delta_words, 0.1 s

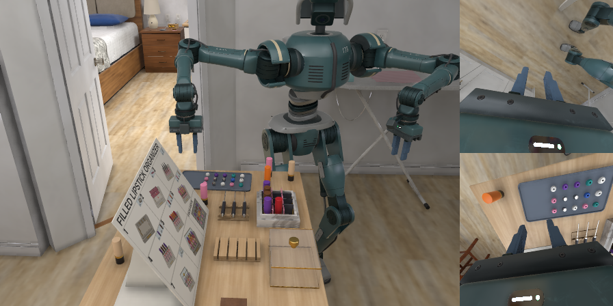R -157 596 1238, 0 100 -1, 100 0 -3, 42. L 584 608 1207, 0 100 1, -36 -1 93, 33. Base. Camera 736, -1 44 90, 100 1 0

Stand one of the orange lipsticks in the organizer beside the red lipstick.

R left 46 down 1 away 36 cw 9 L up 1 B500500500
